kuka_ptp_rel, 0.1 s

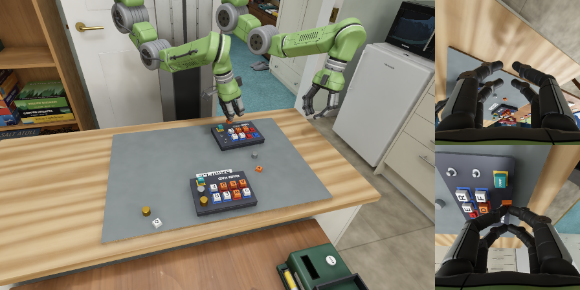R joints -37 -8 50 73 146 135 -20, 391 122 77, -7 30 -95, -98 -21 1, 1, tips 18 -7 146, 18 9 147, -18 6 145, -18 -6 146. L joints 34 -11 71 52 136 146 -54, 469 388 111, 13 -20 -97, 84 54 0, 14, tips 18 15 147, 18 -15 147, -18 -15 147, -18 15 147. Torso joints 745. Base. Camera 1118 -107 546, -76 18 -63, 20 98 4

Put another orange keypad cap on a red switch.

R: PTP_REL {A1 -0.76, A2 1.22, A3 -1.68, A4 1.21, A5 -0.63, A6 -2.08, A7 9.89}
R: GRIP(0.0)
R: SET_thumb({thumb_x 0.0, thumb_y 2.0, thumb_z -1.0})
R: SET_index({index_x 0.0, index_y -3.0, index_z -1.0})
R: SET_middle({middle_x 0.0, middle_y -2.1, middle_z -1.0})
R: SET_ring({ring_x 0.0, ring_y 2.1, ring_z -1.0})
L: GRIP(14.5)
